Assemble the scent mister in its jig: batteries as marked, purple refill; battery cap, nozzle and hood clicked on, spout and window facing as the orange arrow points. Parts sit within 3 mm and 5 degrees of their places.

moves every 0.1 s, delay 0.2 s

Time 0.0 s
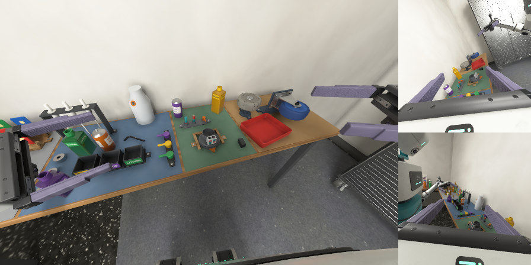C546 R564544309402507519519500598128e617588241 L440561300582507556550537422128e400607210

hold
B500500495
B500500482
B500500465
R501500499 L501500500 B500500450
B500500439
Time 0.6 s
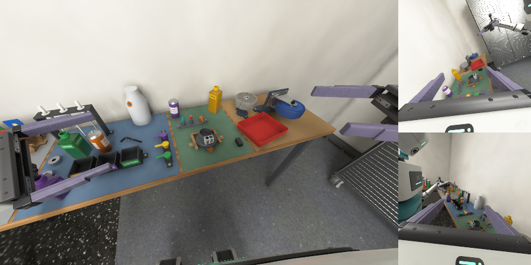C546 R564544309402507519519500598128e617588241 L440561300582507556550537422128e400607210

R501500500 L501500501 B500500434
R501500500 B500500435
B500500441
B500500451
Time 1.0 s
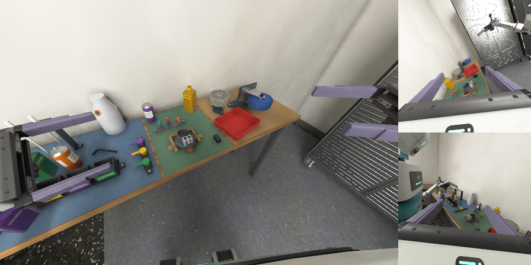C546 R565544309402507519519500598128e617588240 L440561301582507556550537422128e400607210

R499500500 B500500466
L499500499 B500500483
R498500501
L499500499
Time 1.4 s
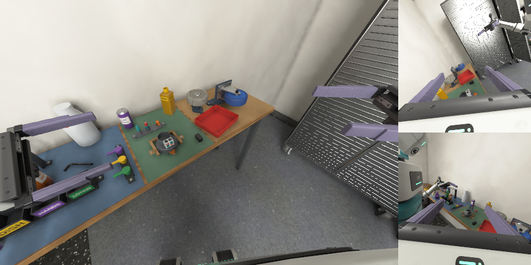C546 R565544309402507519519500598128e617588240 L440561301582507556550537422128e400607210

hold
hold
L504504507496498501460
L508509516491497502460
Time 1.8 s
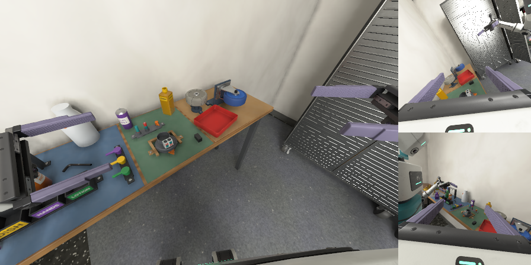C546 R564544309402507519519500598128e617588241 L440561300582507556550537422128e400607210

L512515527486494504460
L513520536481491506500
L512524542477488506500e472479534
L509526545476485506460e477478544
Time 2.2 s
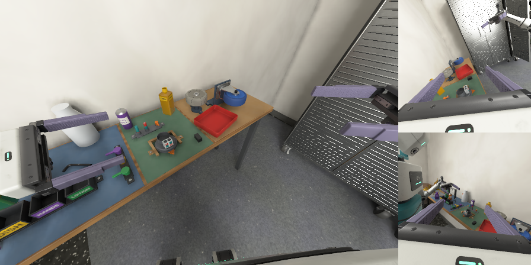C546 R564544309402507519519500598128e617588241 L445567311577523560555524420111e391602216

L503527545476483507460e484478549
L497527543477482507465e493479552
L492526542478481507500e502481551
L488526541479480507500e509483550
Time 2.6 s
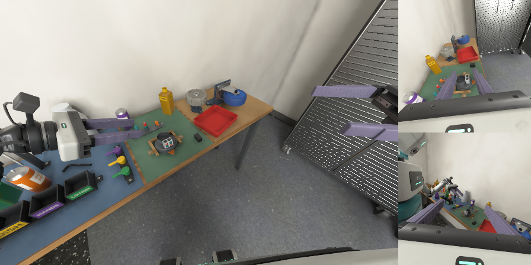C546 R564544309402507519519500598128e617587241 L446578330559552562571503430036e384593237

L482525540480479507500e513483547
L477525539481477507500e515483543
L471524537483476508500e517483539
L467524535484477508500
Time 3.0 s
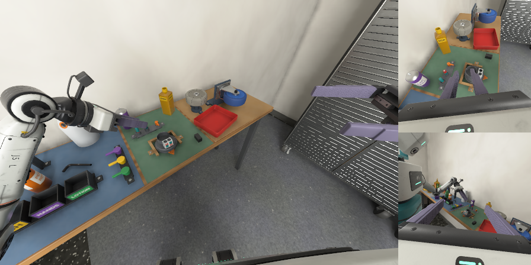C546 R564544309402507519519500598128e617588241 L439589348534575557590493456036e389585257

L465523532486478508500
L467521527489480508500
L476519517493486505500
L487517509497492503500
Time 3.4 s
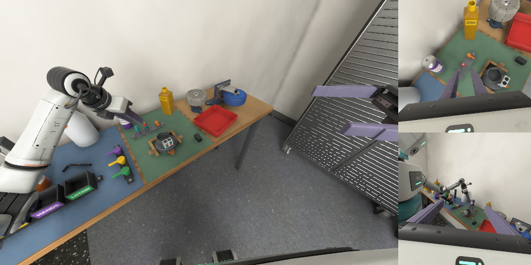C546 R564544309402507519519500598128e617587241 L425599362508588546599498488036e396578270

L495511503
L499504501
L500500500
hold
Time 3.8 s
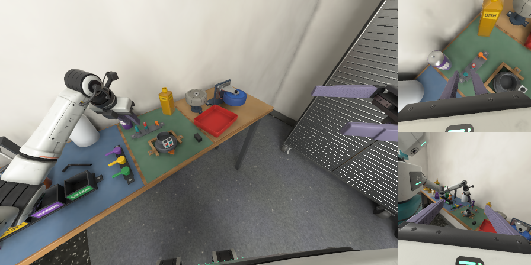C546 R564544309402507519519500598128e617587241 L421604364502590544600500495036e397578271

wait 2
L500505500
L501511500
L501514500499500500500
L501514499499500500464
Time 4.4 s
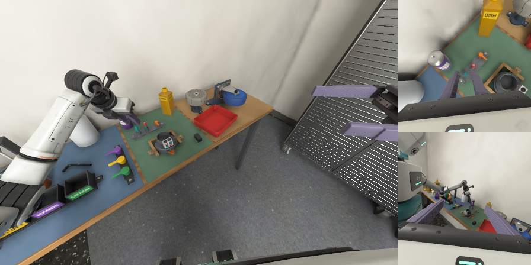C546 R564544309402507519519500598128e617587241 L421605364502590544600500495036e397579271

L501512499
L500509500
L500505500
hold
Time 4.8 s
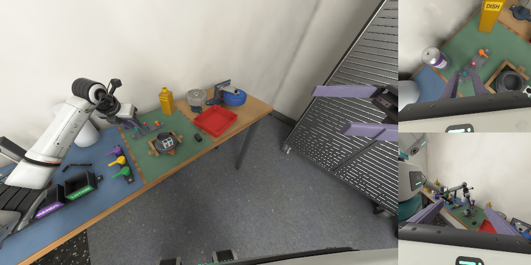C546 R564544309402507519519500598128e617587241 L422611364502590543600500495019e397580270

hold
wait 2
L500495500
L500486499
L503477499
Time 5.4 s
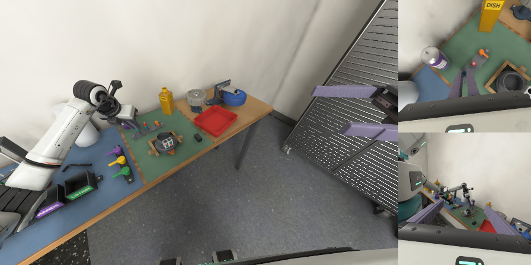C546 R564544309402507519519500598128e617588241 L422611364502590544600500495013e397580270

L507473497500502500500
L519473492500505500500e498488506
L532475485500508500500e499489506
L542482480500510500500e500492505
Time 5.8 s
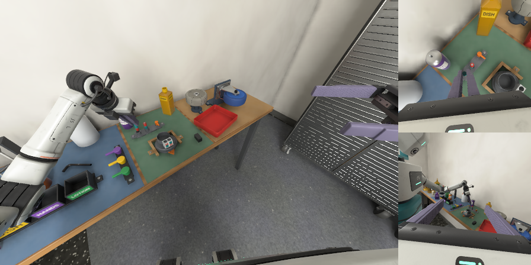C546 R564544309402507519519500598128e617587241 L424601363503590543600500493013e397575273

L548490478500511499500e501495504
L549493477499512499500
L549494477499512500500e508496507
L547497478500512500500e506495507
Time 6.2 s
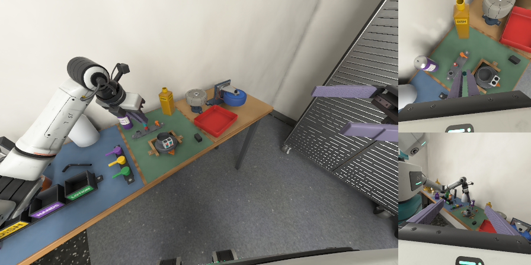C546 R564544309402507519519500598128e617588241 L443594354509590543598500478013e398573275

L541502480500510499500e507499505
L528510486499507499500e507506501
L515514493
L505511498
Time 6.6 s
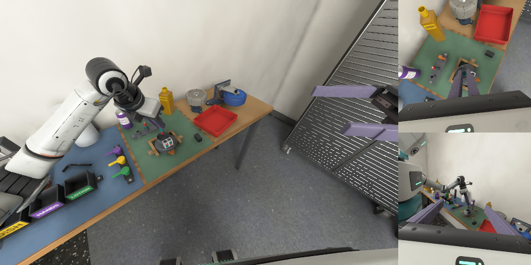C546 R564544309402507519519500598128e617587241 L462594345516590541593500463013e401573277

L501504500500501500500
hold
L499500500
hold
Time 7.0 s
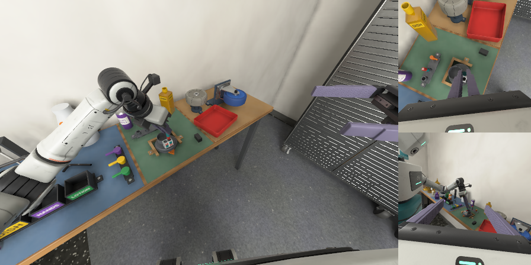C546 R564544309402507519519500598128e617588241 L464598344517590540592500461013e402574276

hold
L500504500
L501507499501500500500
L500509499
L500510500
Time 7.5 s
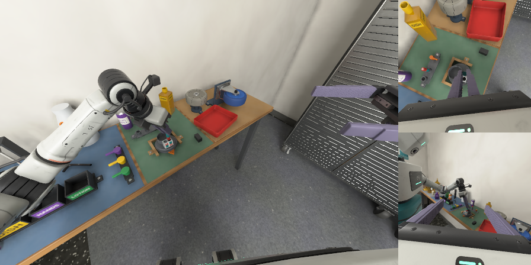C546 R564544309402507519519500598128e617588241 L464599344517590540592500461013e401575276

L500513500
L500515500
L500513500
L500509500
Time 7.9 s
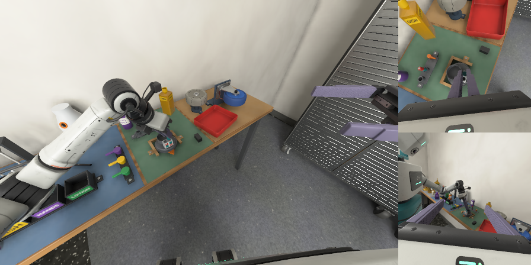C546 R564544309402507519519500598128e617588241 L464605344517590540592500461013e400578274

L500505500
hold
hold
L500502500500500500515
hold
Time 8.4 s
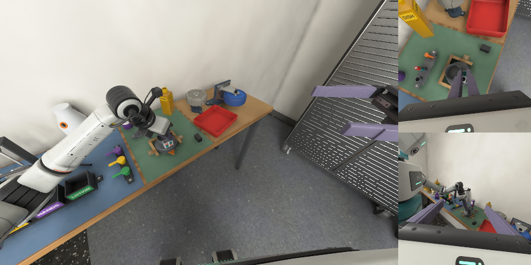C546 R564544309402507519519500598128e617588241 L464607344517590541592500461013e400579273

hold
hold
hold
hold
hold
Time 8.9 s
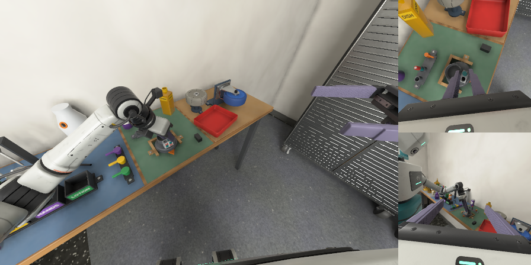C546 R564544309402507519519500598128e617588241 L464607344517590541592500461028e400579273

hold
hold
L500491500
L498482501500499500500
L491475507499497500500
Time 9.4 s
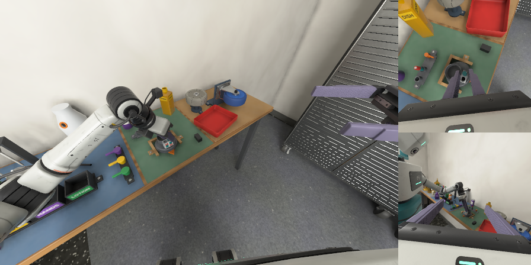C546 R564544309402507519519500598128e617588241 L464606344517590541592500461028e400578273

L482474514499495500508
L470482522499491500500
L460493529500488500500
L455502532500487500500
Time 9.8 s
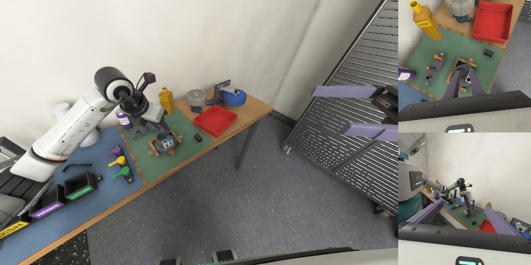C546 R564544309402507519519500598128e617588241 L456596350514590541595500469028e399572276

L454505532500487500500
L457507531500487500500
L462510528501488501500
L474514519501492501500
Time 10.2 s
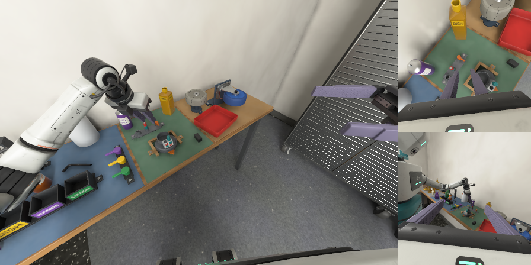C546 R564544309402507519519500598128e617588241 L437598363506591542599499487036e397569277

L487516509501496500500e502508497
L495511503
hold
hold
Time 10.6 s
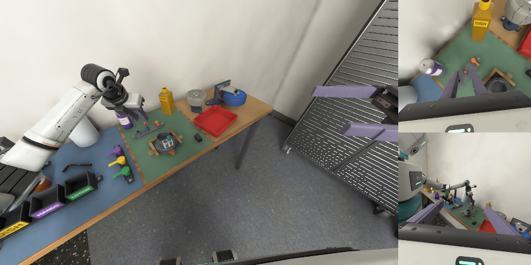C546 R564544309402507519519500598128e617588240 L429604369503590543600499495036e398570276

hold
hold
L501506500500500501500
L502512500
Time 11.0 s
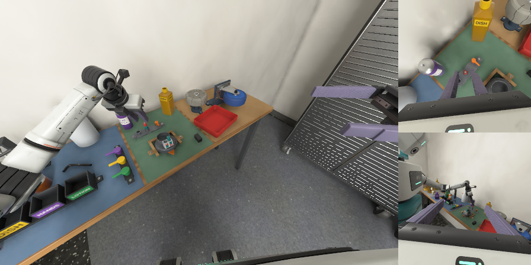C546 R564544309402507519519500598128e617588241 L429604369503590543600499495036e398570276

L502515500
L501514500501500500464
L501512500
L500509500
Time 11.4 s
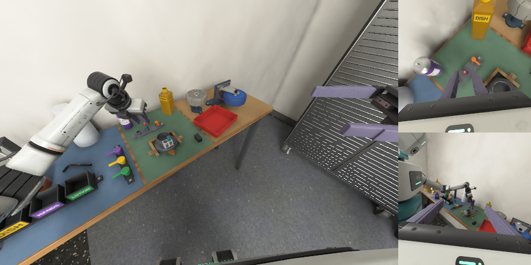C546 R564544309402507519519500598128e617588241 L430609369502590544600500495036e398573275

L500505500
hold
hold
hold
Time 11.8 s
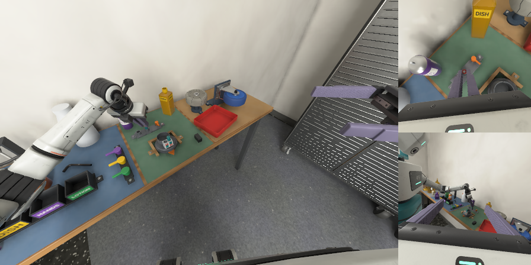C546 R564544309402507519519500598128e617588241 L430611369502590545600500495013e398574274

hold
L500495500
L500487499
L501478499
L504473496500502500500
L513472488499508500500
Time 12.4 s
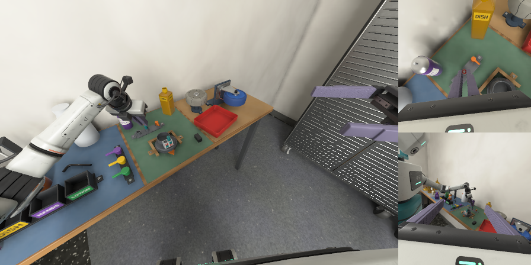C546 R564544309402507519519500598128e617588240 L430606368502590544600500495013e397572275

L521471480500513500500
L526473474500516500500
L528475472499517500500
L530476472499518500500
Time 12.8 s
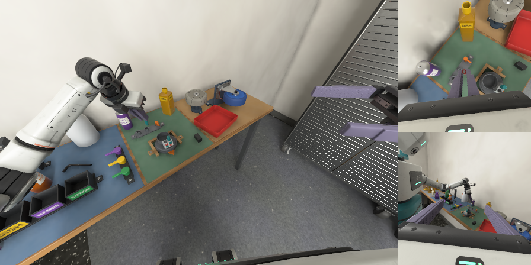C546 R564544309402507519519500598128e617588241 L438594361509590544598501479013e395568276

L530478471500518500500
L530487471500518499500
L528499472499517499500e502508498
L524516476499515500500
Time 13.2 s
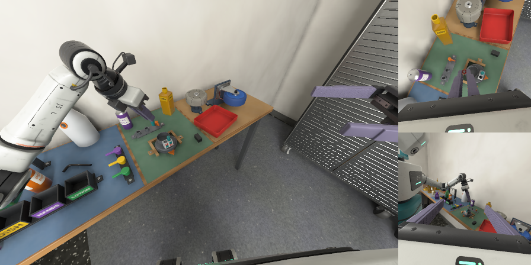C546 R564544309402507519519500598128e617588241 L451586348520590540589501454013e395567276

L519529481499512500500
L511529489500507500500
L504522496
L500512499
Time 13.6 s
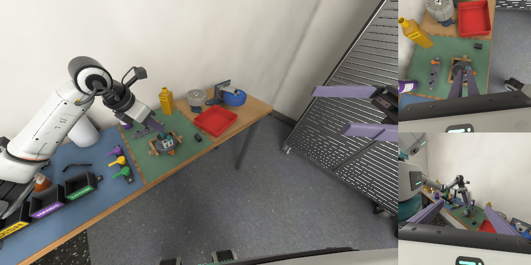C546 R564544309402507519519500598128e617588241 L459595340526590535579501439013e395573272

hold
hold
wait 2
L501504501499500499500
L502507502
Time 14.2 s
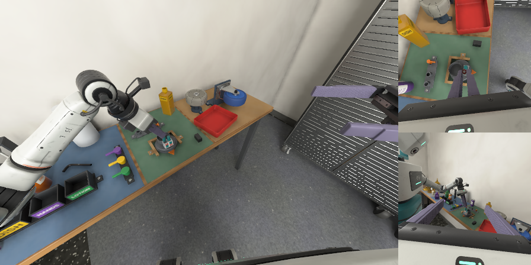C546 R564544309402507519519500598128e617588241 L459598340526590535579501439013e394575271

L501510501
L500511500
L500513500
L500514500
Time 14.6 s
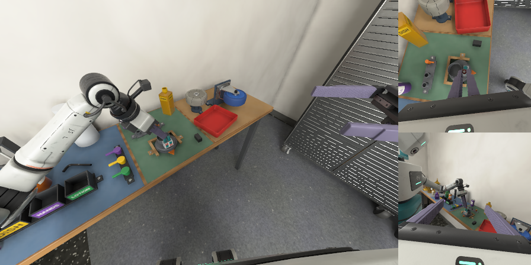C546 R564544309402507519519500598128e617588241 L460601340527590534579500439013e394576270

L500513500
L500510500
hold
L500502500
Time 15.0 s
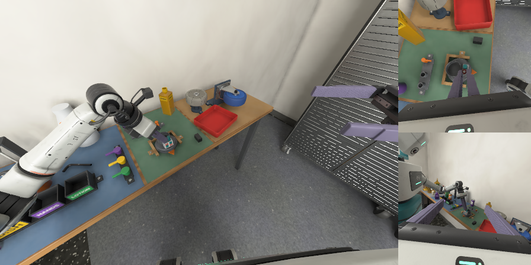C546 R564544309402507519519500598128e617588241 L460607340527590534579500439013e394578268

hold
hold
L500501500500500500516
hold
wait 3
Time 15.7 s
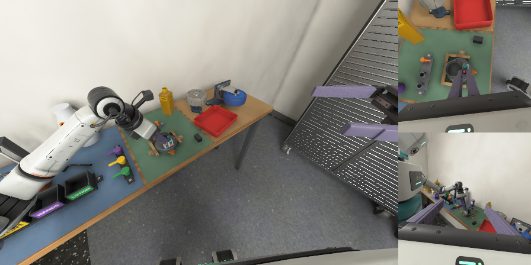C546 R564544309402507519519500598128e617588241 L460608340527590535579500439027e394579268

hold
hold
hold
hold
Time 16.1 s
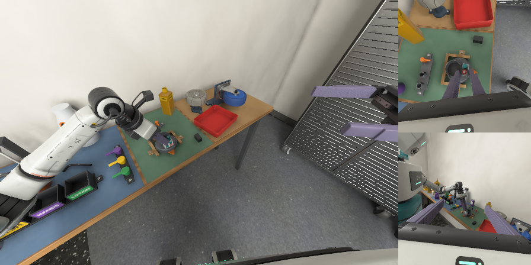C546 R564544309402507519519500598128e617588241 L460608340527590535579500439029e394579268

L500492500
L498484501500499500500
L491477506500496500500
L482475513500492500540
L471480521499487501540
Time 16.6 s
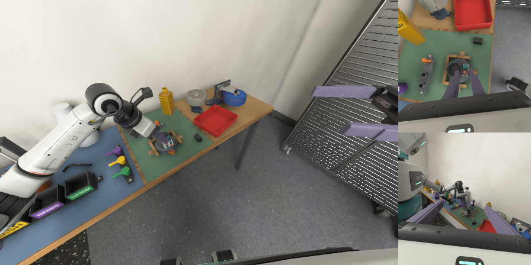C546 R564544309402507519519500598128e617588241 L459603340527590535580500440029e393576270

L463485526500484501540
L459488528501483501539
L458488529501482501500e500491505
L459488529501482501500
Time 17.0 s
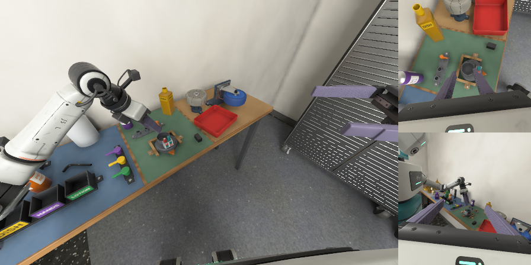C546 R564544309402507519519500598128e617588241 L446595350519590539590500457074e392570272

L460488529502482500500
L459488529503482500500
L459488529504482500500
L459488529504483500500
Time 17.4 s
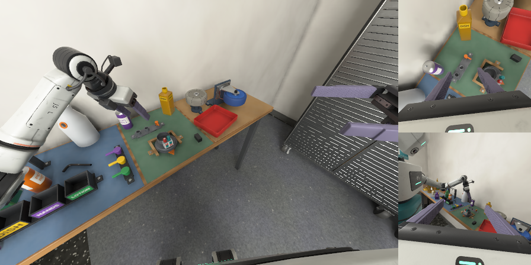C546 R564544309402507519519500598128e617588241 L428589362507589544598501483080e392565275

L460489528504483500500
L462493527505484500500
L466499524505485500500
L476508516503490500500
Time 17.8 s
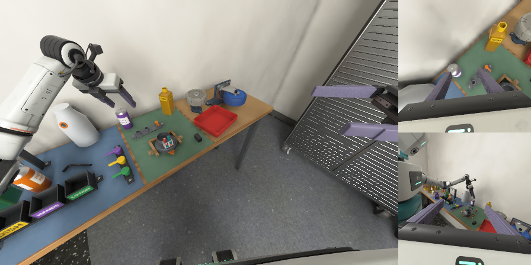C546 R564544309402507519519500598128e617588241 L410585375496587549600500509080e393560278

L488514508502495501500
L497511503
hold
L500500500
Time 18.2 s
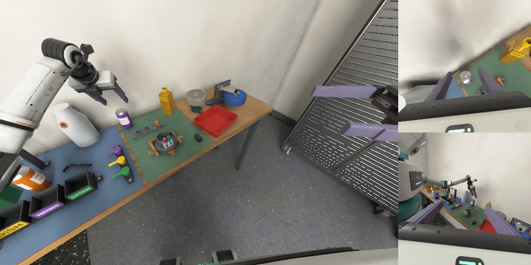C546 R564544309402507519519500598128e617588241 L401588381489585551598500521080e394560278

hold
hold
hold
L501508500
L501516501
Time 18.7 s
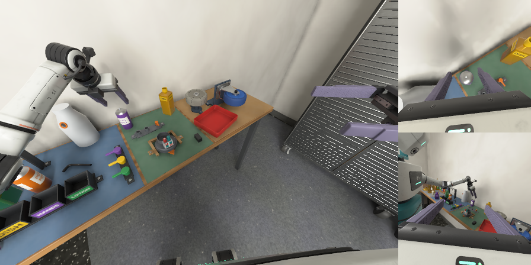C546 R564544309402507519519500598128e617588241 L401588381489585552598500521080e394560278

L501524501
L501528500
L500527500
L500523500500500500460
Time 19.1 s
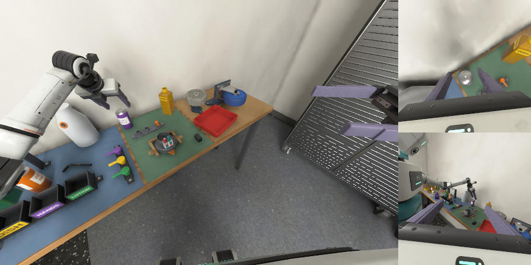C546 R564544309402507519519500598128e617588241 L401596381489585552598500521080e394564276

L500518499
L500513500
L499507500
L500502500
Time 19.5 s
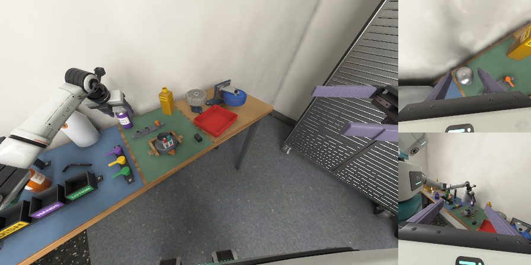C546 R564544309402507519519500598128e617588241 L401606381489585552598500521078e394568275

hold
hold
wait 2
L500492500
L502483499
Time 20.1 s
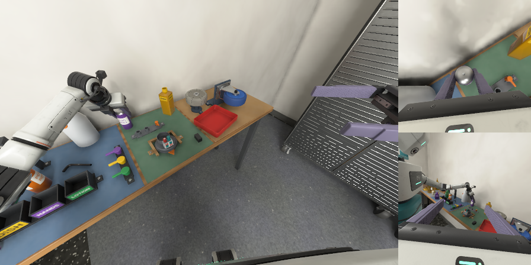C546 R564544309402507519519500598128e617588241 L401607381489585552598500521051e394568275

L509473496501502499500e499495502
L518469491500506500500
L530475484500510500500
L541484479500513500500
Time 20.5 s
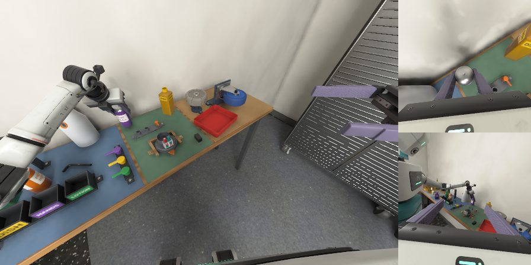C546 R564544309402507519519500598128e617588241 L404599380491585552598499519051e394566275

L546491477500515500500
L548493476499515500500
L548494475499515500500
L548493476500515499500
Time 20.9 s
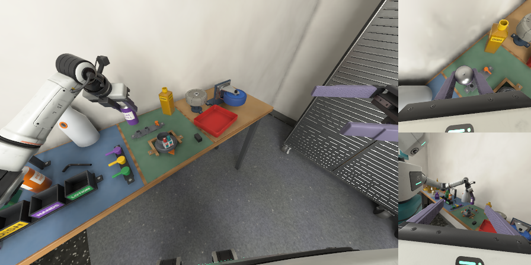C546 R564544309402507519519500598128e617588241 L422592371500585553600500499051e392568274

L547493476500515499500
L547494475499515500500e509506504
L544498477499515500500
L539503480500513499500
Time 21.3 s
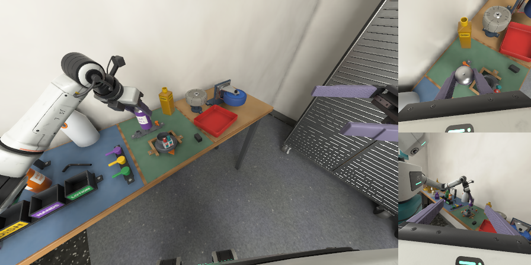C546 R564544309402507519519500598128e617588241 L442589360512585552597500477051e394570274

L526509486500508499500
L513513493500504500500
L504510498
hold
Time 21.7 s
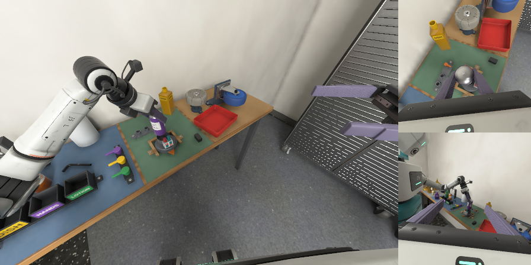C546 R564544309402507519519500598128e617587241 L456591353520585549593500462051e397573274

hold
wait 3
L500503500
L500507501
L499509501
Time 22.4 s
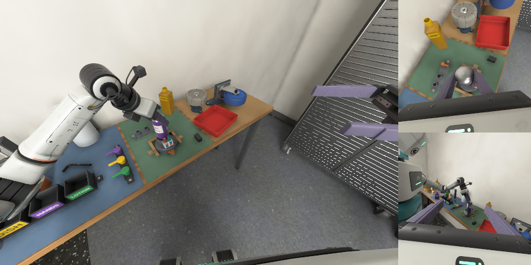C546 R564544309402507519519500598128e617587241 L457593353521585549592500461051e396573274

L499509500
L500510500
L500512500
L500512500
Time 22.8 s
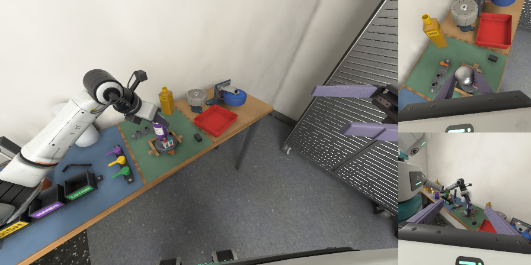C546 R564544309402507519519500598128e617587241 L457597353521585549592500462051e396575272

L500509500
hold
L500501500
L500501500499500500500
